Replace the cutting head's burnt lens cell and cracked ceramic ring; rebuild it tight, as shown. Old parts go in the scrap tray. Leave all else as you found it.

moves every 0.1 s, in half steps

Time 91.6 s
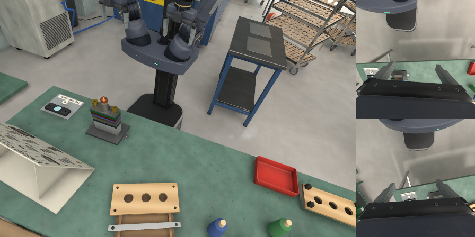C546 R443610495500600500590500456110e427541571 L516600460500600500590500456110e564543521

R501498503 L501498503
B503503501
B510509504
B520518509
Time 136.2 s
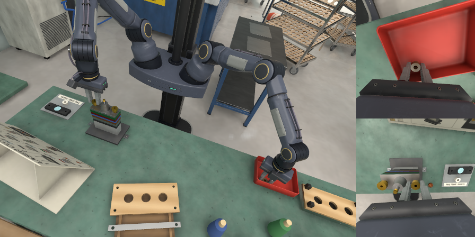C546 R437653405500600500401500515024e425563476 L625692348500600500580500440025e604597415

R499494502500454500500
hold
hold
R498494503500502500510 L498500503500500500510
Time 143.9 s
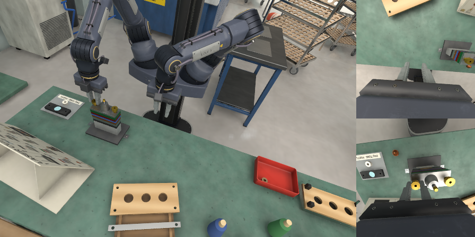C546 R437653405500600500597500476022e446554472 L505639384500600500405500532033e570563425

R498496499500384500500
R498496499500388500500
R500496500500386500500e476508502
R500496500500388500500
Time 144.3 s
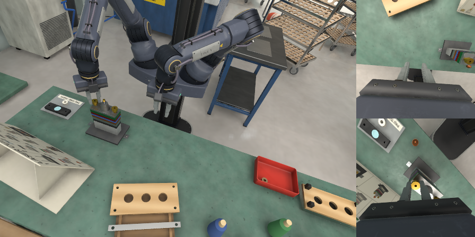C546 R437653405500600500583500556022e440556473 L505639384500600500405500532033e570563425

R500496500501386498500
R500496500501386498500
R500496500501386498500
R500496500498386499500
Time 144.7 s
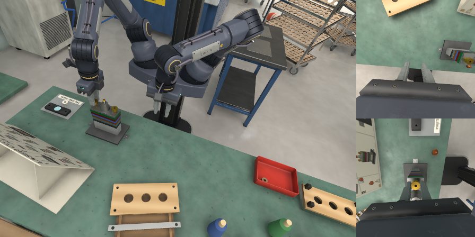C546 R437653405500600501514500599022e434558474 L505639384500600500405500532033e570563425

R500496500498386499500
R500494500500388500500
R501494503500384500500
R501494503500386500500
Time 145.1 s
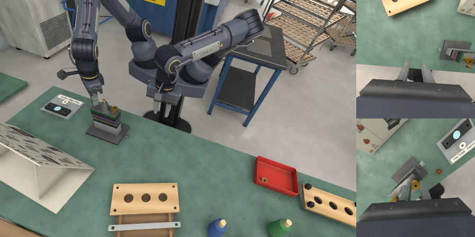C546 R437653405500600500436500577022e429560475 L505639384500600500405500532033e570563425

R501494503501386498500
R501494503501388498500
R501494503500392500500
R499494502500430500500
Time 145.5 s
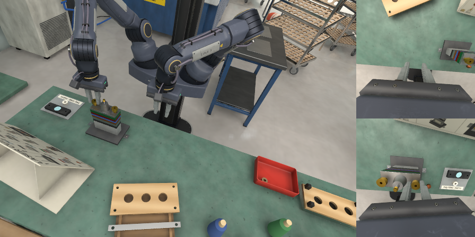C546 R437653405500600500400500506022e424563476 L505639384500600500405500532033e570563425

hold
hold
hold
R499494502500502500510
hold
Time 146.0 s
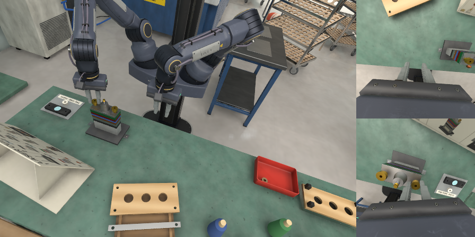C546 R437653405500600500400500494022e423564476 L505639384500600500405500532033e570563425

hold
hold
R502500504500524500500
R502500504500568500500
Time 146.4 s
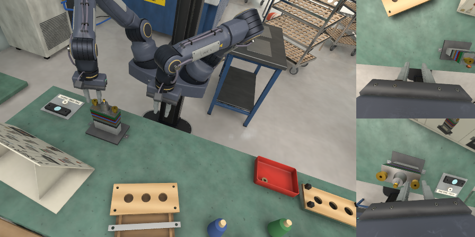C546 R437652405500600500400500501032e424563476 L505639384500600500405500532033e570563425

R502498501500602500500
R502498501500614500500
R502500501500614500500
R501500503500616500500
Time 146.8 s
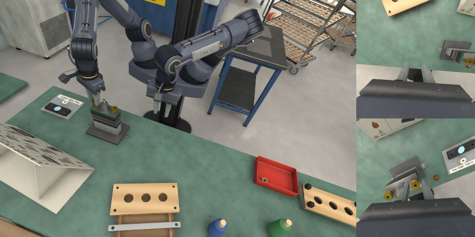C546 R437653405500600500430500571032e428561476 L505639384500600500405500532033e570563425

R501498503500614500500
R501498503500614500500
R502498501499612502500
R502500501499612502500
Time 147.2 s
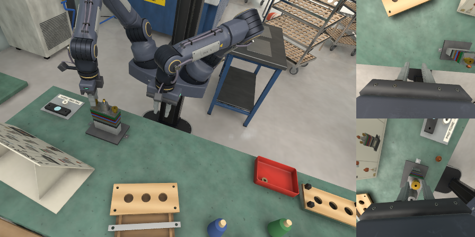C546 R437653405500600500505500600032e433558475 L505639384500600500405500532033e570563425

R501500503500614500500e534490490
R501498503500614500500
R502498501500614500500
R501498503500616500500
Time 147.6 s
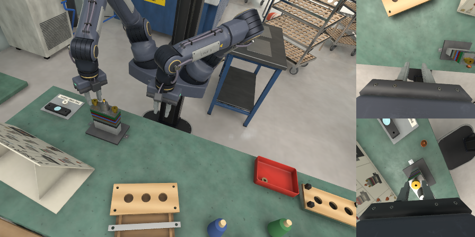C546 R437653405500600500577500563032e440556474 L505639384500600500405500532033e570563425

R499500502500614500500
R501500503500612500500
R502498501500616500500
R502498501500616500500
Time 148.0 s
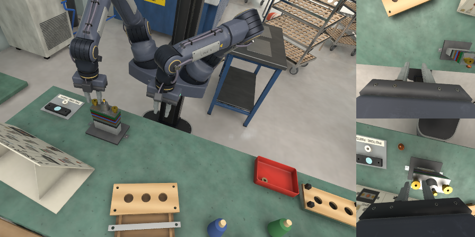C546 R437653405500600500599500485032e446554472 L505639384500600500405500532033e570563425

R501498503500612500500
R501500503500612500500
R501500503500612500500
R502500501500616500500
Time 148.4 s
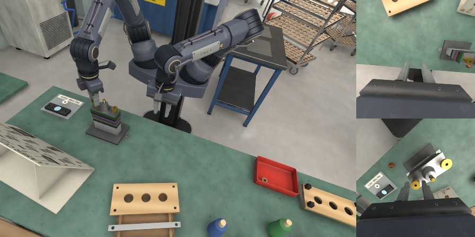C546 R437653405500600500555500417032e453553471 L505639384500600500405500532033e570563425

R499498502500614500500
R499498502500612500500
R501498503500612500500
R502500501500612500500
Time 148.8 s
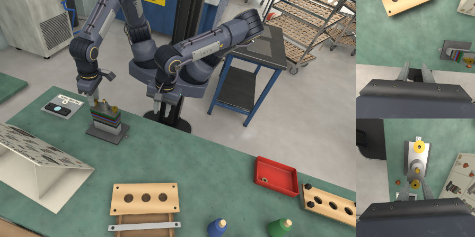C546 R437653405500600500476500403032e460554468 L505639384500600500405500532033e570563425

R501500503500616500500
R501500503500614500500
R501498503500614500500
R501498503500612500500e547516480
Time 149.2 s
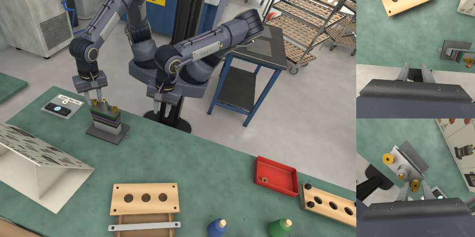C546 R437653405501600500412501453032e469555465 L505639384500600500405500532033e570563425

R499498502499612502500
R502500501502614501500
R502500501500588500500
R499500502500544500500
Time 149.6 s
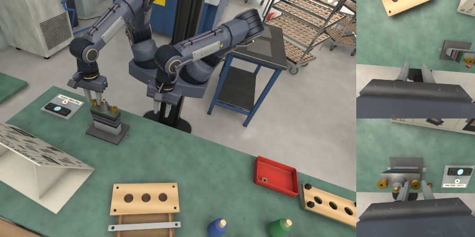C546 R437653405500600500404500528032e478559462 L505639384500600500405500532033e570563425

R498498503500512500500
hold
hold
R501500503499500502468
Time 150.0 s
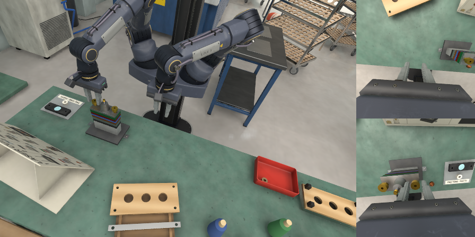C546 R437653405500600500406500533032e478559462 L505639384500600500405500532033e570563425

hold
hold
hold
hold
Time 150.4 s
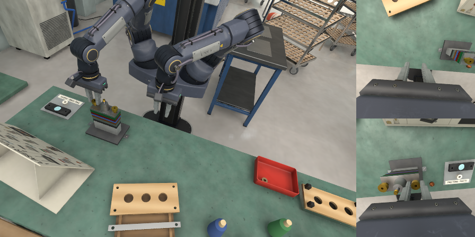C546 R437653405500600500406500533024e479559462 L505639384500600500405500532033e570563425

R499498502
R499498502500474500500
R499498502500430500500
R499498502500398500500
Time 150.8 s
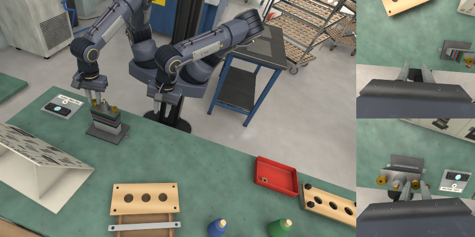C546 R437653405500600500400500501024e476558463 L505639384500600500405500532033e570563425

R499498502500390500500
R499498502501386498500
R499498502501386498500
R499496502500384500500
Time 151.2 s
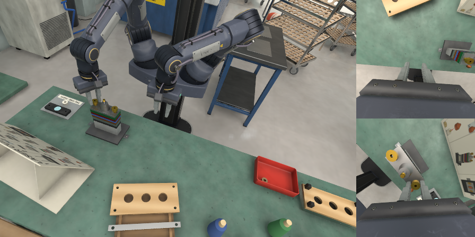C546 R437653405500600500433500426024e467555466 L505639384500600500405500532033e570563425

R499496502500386500500
R499496502501388498500
R499496502501384498500
R499496502501384498500
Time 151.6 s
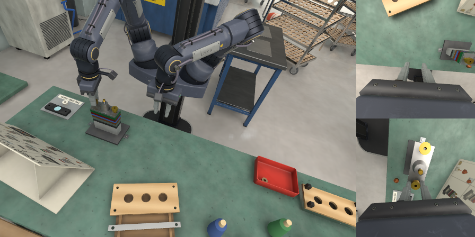C546 R437653405500600500509500400024e459554469 L505639384500600500405500532033e570563425

R499496502500388500500
R499496502500386500500
R499496502500388500500
R499496502500388500500
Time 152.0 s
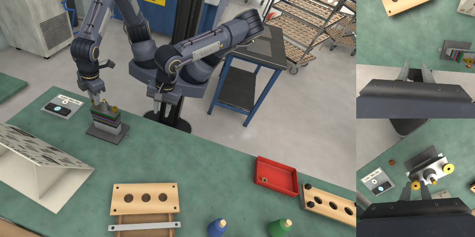C546 R437653405500600500579500439024e451554471 L505639384500600500405500532033e570563425

R499496502500386500500
R499496502501384498500
R500496500501386498500
R500494500500388500500
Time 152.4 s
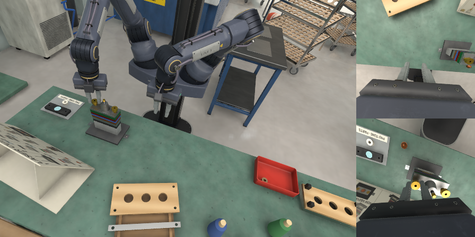C546 R437653405500600501598500517024e444555473 L505639384500600500405500532033e570563425

R500494500498388499500
R500494500498384499500
R500494500498384499500
R500494500500386500500
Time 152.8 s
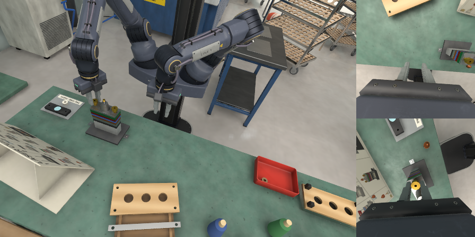C546 R437653405500600500553500585024e437556474 L505639384500600500405500532033e570563425

R500494500500386500500
R500494500501386498500
R500494500501386498500
R499494502500386500500
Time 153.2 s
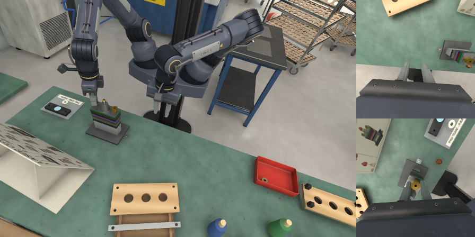C546 R437653405500600501472499596024e432559475 L505639384500600500405500532033e570563425

R501494503498384499500e482510503
R501494503498388499500
R501494503500388500500
R501492503500386500500
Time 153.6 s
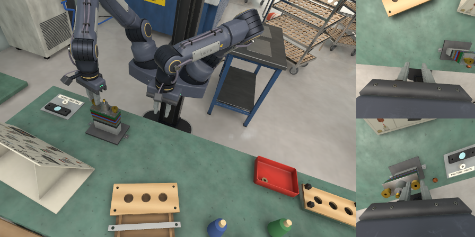C546 R437653405500600500411500545024e427561476 L505639384500600500405500532033e570563425

R501492503500386500500
R501492503500410500500
R499492502500454500500
R499492502500488500500
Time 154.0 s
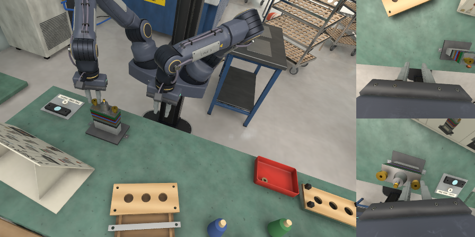C546 R437653405500600500400500495024e424563476 L505639384500600500405500532033e570563425

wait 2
R499492502500500500510
R499492502500502500508
R499492502500502500500
hold
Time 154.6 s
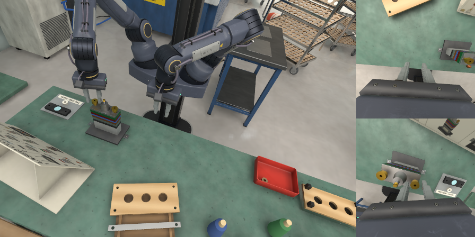C546 R436652405500600500400500495034e424563477 L505639384500600500405500532033e570563425

R503502502501524498500
R503502502500568500500
R503500502500600500500
R502498504500610500500
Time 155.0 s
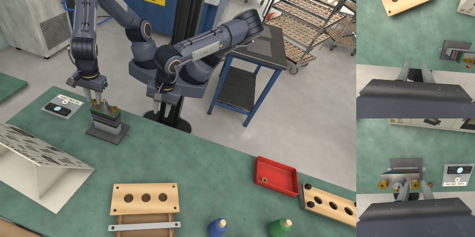C546 R437652405500600500406500535032e426562476 L505639384500600500405500532033e570563425

R501498503500614500500
R499498502500616500500
R502498501500612500500
R502500501500612500500
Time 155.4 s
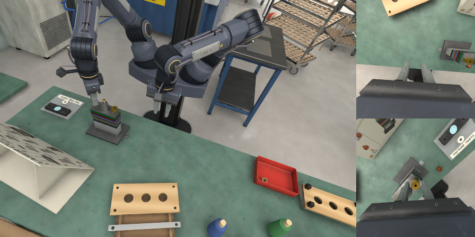C546 R437652405501600500463500593032e431559476 L505639384500600500405500532033e570563425

R501500503502612501500
R501498503502614501500
R501498503499614502500
R501500503499612502500
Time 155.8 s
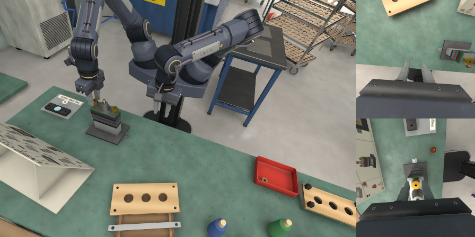C546 R437652405500600500544500590032e437557475 L505639384500600500405500532033e570563425

R501500503500612500500
R502498501500612500500
R502498501500612500500
R502498501500612500500
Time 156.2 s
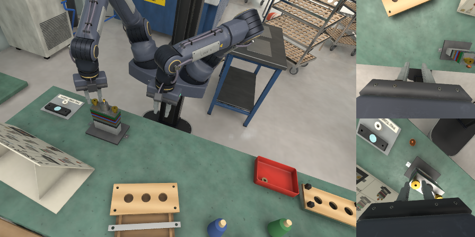C546 R437653405500600500596500529032e442555473 L505639384500600500405500532033e570563425

R499500502500612500500
R501498503500612500500
R501498503500610500500
R502500501500612500500
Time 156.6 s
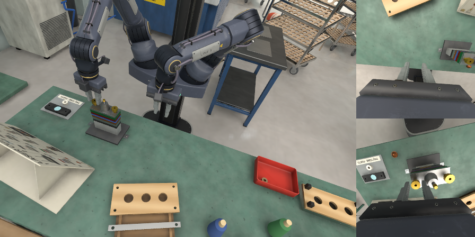C546 R437652405500600500587500450032e448554472 L505639384500600500405500532033e570563425

R502500501500614500500e540498485
R501498503500614500500
R501498503499612502500
R501500503500612500500
